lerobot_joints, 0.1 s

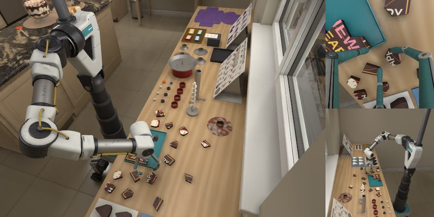R joints 74 64 -106 98 -103 63 -87, 425 -323 46, -2 -1 -100, 57 -82 0, 63, tips 0 -38 199, 33 19 199, -33 19 199. Torso joints 470. Base. Camera 703 -763 1002, -25 65 -72, 95 31 -5
{"j1.pos": 74.3, "j2.pos": 63.8, "j3.pos": -106.2, "j4.pos": 98.1, "j5.pos": -102.7, "j6.pos": 62.5, "j7.pos": -86.5, "grip.pos": 36, "thumb_x.pos": 0.0, "thumb_y.pos": -37.8, "thumb_z.pos": 199.1, "index_x.pos": 33.0, "index_y.pos": 19.1, "index_z.pos": 199.3, "middle_x.pos": -32.8, "middle_y.pos": 19.1, "middle_z.pos": 199.4, "t1.pos": 469.8, "forward.pos": 0.0, "left.pos": 0.0, "turn_left.pos": 0.0}

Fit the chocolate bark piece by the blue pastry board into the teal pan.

{"j1.pos": 75.2, "j2.pos": 64.7, "j3.pos": -106.3, "j4.pos": 85.3, "j5.pos": -94.9, "j6.pos": 60.1, "j7.pos": -109.2, "grip.pos": 36, "thumb_x.pos": 0.0, "thumb_y.pos": -37.4, "thumb_z.pos": 199.1, "index_x.pos": 33.2, "index_y.pos": 19.3, "index_z.pos": 199.4, "middle_x.pos": -33.0, "middle_y.pos": 19.4, "middle_z.pos": 199.4, "t1.pos": 469.0, "forward.pos": 0.0, "left.pos": 0.1, "turn_left.pos": 0.0}
